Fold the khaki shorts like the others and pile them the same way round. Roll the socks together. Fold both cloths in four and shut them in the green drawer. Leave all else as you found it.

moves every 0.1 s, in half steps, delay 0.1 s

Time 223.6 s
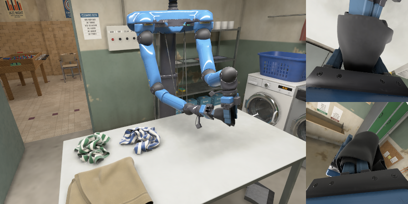C522 R590606455568484429561566544008e502603559 L595611451514598486572500569060e588576536

hold
R498500500500502500500 L502500502500500500497
hold
hold
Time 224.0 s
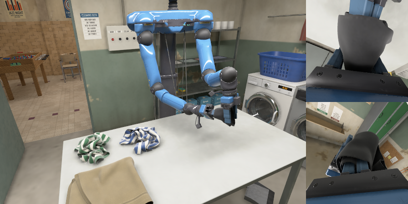C522 R590606455568484429561567543008e502603560 L594611451514598486572500569057e588576536

hold
R498498498
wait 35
L500500502500502498490
L500500502500502498490
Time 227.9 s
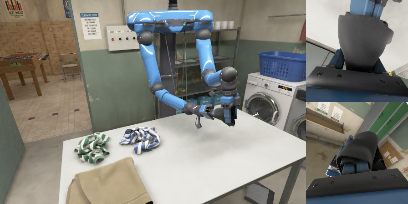C522 R590606455568484429561566543008e502603560 L595611451514598486572500569053e588576536

L500500502500500500490
hold
hold
L502500502502500500490
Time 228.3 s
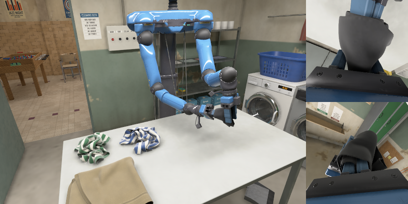C522 R590606455568484429561566544008e502603560 L595611451514598485572500569045e588576536

L499500504502500500490
L497500504500502500490
L497500504500502500490
L497500504500500500490
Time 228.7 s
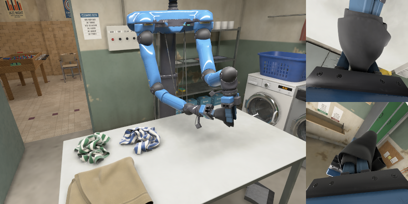C522 R590606455568484428561566543008e501603560 L595611451514598485573500569031e588576536

L497502504500500500490
L495502503502500500490
L495502503502500500490
L495502505502502502490
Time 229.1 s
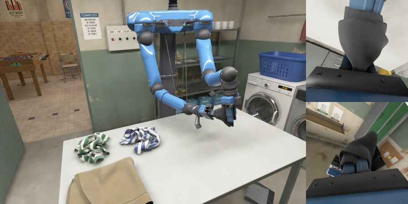C522 R589607455568484428561566544008e501603560 L595611451515598485572500569020e588576536

L495502505502502502490
L493502505500500500492
L493502505500500500492
L493502505502500500492
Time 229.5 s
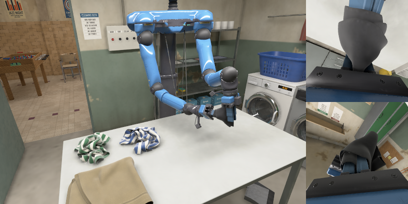C522 R589607455568485428561566544008e501603560 L595611451514598485572500569016e588576536

hold
hold
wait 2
R503494496500500498510
R502494498498500498506
